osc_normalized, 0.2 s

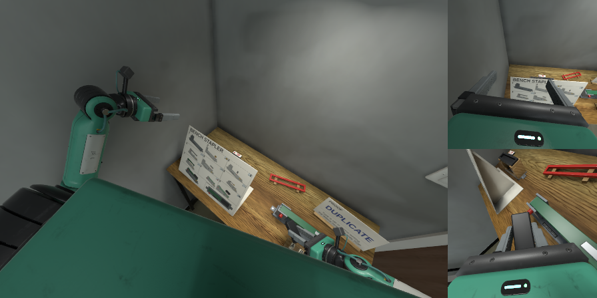R 327 -217 121, 43 68 -59, 63 -70 -34, 41. L 492 375 474, 77 -29 -57, -41 -91 -9, 110. Base. Camera 123 24 836, 57 20 -80, 32 -95 0

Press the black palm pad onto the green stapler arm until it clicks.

[0.051, -0.180, 0.047, -0.091, -0.078, 0.181, 0.98, 0.000, 0.000, 0.000, 0.000, 0.000, 0.000, -1.00, 0.000, 0.000, 0.000]
